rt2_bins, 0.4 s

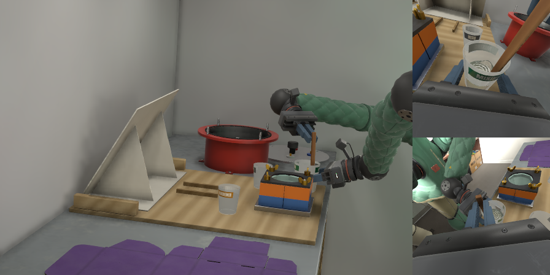R 576 -488 165, -17 91 -37, 98 19 1, 11. L 599 -449 52, 82 -47 -32, -50 -86 -1, 67. Base. Camera 1302 1445 576, -20 -96 -21, -98 19 7

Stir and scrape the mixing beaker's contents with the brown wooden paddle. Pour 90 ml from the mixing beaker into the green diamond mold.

0 150 168 127 128 128 128 255 129 128 127 128 128 128 107 128 128 128
